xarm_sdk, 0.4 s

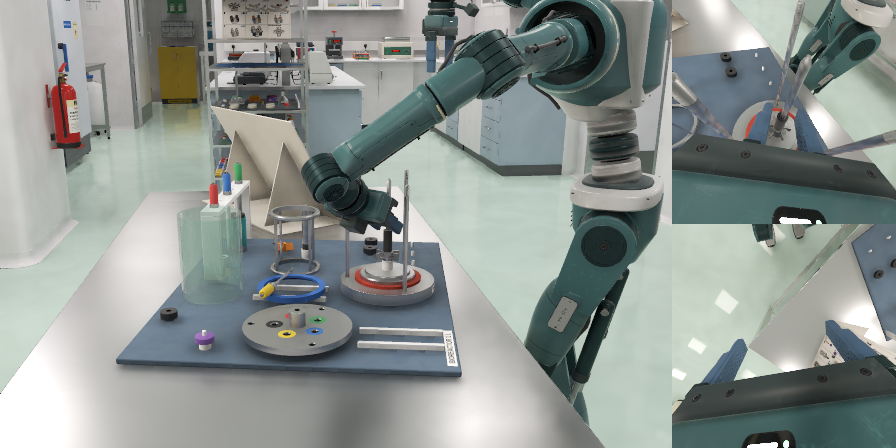R 407 -88 378, 0 0 -100, 0 100 0, 110. L 276 505 136, -13 -83 -55, -99 15 -1, 32. Base. Camera -219 1592 474, 46 -84 -27, -88 -48 0
right.set_servo_cartesian([407.3, -88.3, 378.0, -180.0, 0.0, 179.9])
right.set_gripper_position(850)
left.set_servo_cartesian([276.0, 505.0, 135.7, -179.3, -56.8, -99.4])
left.set_gripper_position(248)
base.move(0.0, 0.0, 0.0)

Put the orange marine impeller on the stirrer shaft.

right.set_servo_cartesian([407.1, -88.3, 378.0, -180.0, 0.0, 179.9])
left.set_servo_cartesian([275.9, 504.9, 195.9, -179.3, -56.8, -99.4])
base.move(-0.1, 0.0, 0.0)
